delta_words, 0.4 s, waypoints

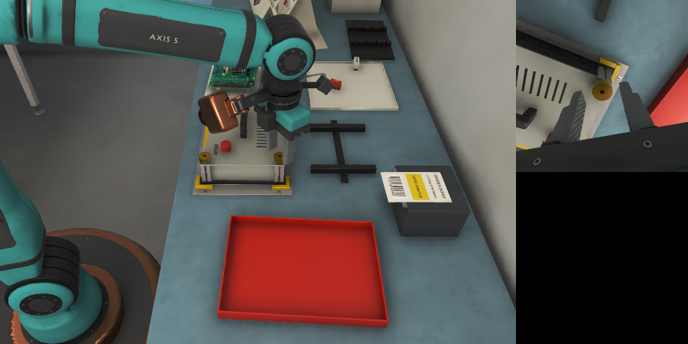R 42 582 647, 0 100 1, 57 1 -82, 42. Camera 671, 0 70 71, 100 0 0

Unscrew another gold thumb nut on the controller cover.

R down 15 near 1 cw 4
